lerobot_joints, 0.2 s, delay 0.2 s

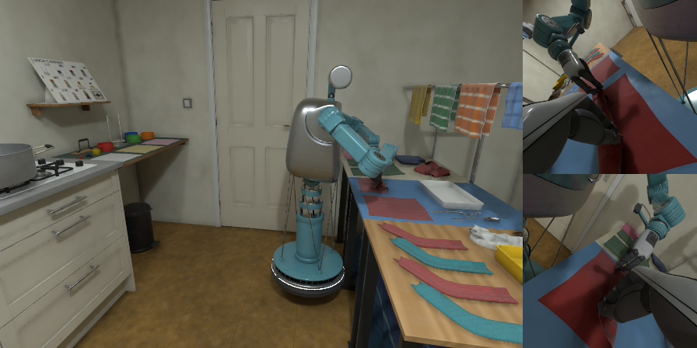R joints 54 44 -70 121 69 -59 -21, 358 -75 830, 1 0 -100, 4 100 0, 0, tips 14 42 124, 23 44 124, 4 51 126. L joints 73 48 -95 123 66 -43 -5, 353 79 822, 0 0 -100, -14 99 0, 0, tips 13 -39 126, 17 -51 126, 4 -49 126. Torso joints 279. Base. Camera 2 -1649 1322, -18 94 -29, 98 18 0
{"right_j1.pos": 53.9, "right_j2.pos": 44.4, "right_j3.pos": -69.5, "right_j4.pos": 120.9, "right_j5.pos": 69.4, "right_j6.pos": -59.5, "right_j7.pos": -21.2, "right_grip.pos": 0, "right_thumb_x.pos": 13.8, "right_thumb_y.pos": 41.7, "right_thumb_z.pos": 124.5, "right_index_x.pos": 22.9, "right_index_y.pos": 44.2, "right_index_z.pos": 123.6, "right_middle_x.pos": 3.8, "right_middle_y.pos": 51.0, "right_middle_z.pos": 125.9, "left_j1.pos": 73.3, "left_j2.pos": 48.2, "left_j3.pos": -95.4, "left_j4.pos": 123.1, "left_j5.pos": 65.6, "left_j6.pos": -42.6, "left_j7.pos": -5.1, "left_grip.pos": 0, "left_thumb_x.pos": 13.0, "left_thumb_y.pos": -39.2, "left_thumb_z.pos": 126.0, "left_index_x.pos": 17.0, "left_index_y.pos": -51.1, "left_index_z.pos": 125.6, "left_middle_x.pos": 4.0, "left_middle_y.pos": -48.7, "left_middle_z.pos": 126.0, "t1.pos": 278.7, "forward.pos": 0.0, "left.pos": 0.0, "turn_left.pos": 0.0}

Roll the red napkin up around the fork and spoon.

{"right_j1.pos": 51.5, "right_j2.pos": 46.0, "right_j3.pos": -70.3, "right_j4.pos": 125.8, "right_j5.pos": 65.4, "right_j6.pos": -59.1, "right_j7.pos": -17.6, "right_grip.pos": 0, "right_thumb_x.pos": 17.2, "right_thumb_y.pos": 60.9, "right_thumb_z.pos": 116.8, "right_index_x.pos": 19.2, "right_index_y.pos": 36.3, "right_index_z.pos": 119.6, "right_middle_x.pos": 4.6, "right_middle_y.pos": 42.7, "right_middle_z.pos": 121.5, "left_j1.pos": 71.2, "left_j2.pos": 49.5, "left_j3.pos": -95.4, "left_j4.pos": 127.6, "left_j5.pos": 60.1, "left_j6.pos": -43.7, "left_j7.pos": -0.6, "left_grip.pos": 0, "left_thumb_x.pos": 16.8, "left_thumb_y.pos": -65.4, "left_thumb_z.pos": 116.2, "left_index_x.pos": 19.7, "left_index_y.pos": -34.3, "left_index_z.pos": 119.3, "left_middle_x.pos": 4.8, "left_middle_y.pos": -41.7, "left_middle_z.pos": 122.2, "t1.pos": 278.7, "forward.pos": 0.0, "left.pos": 0.0, "turn_left.pos": 0.0}
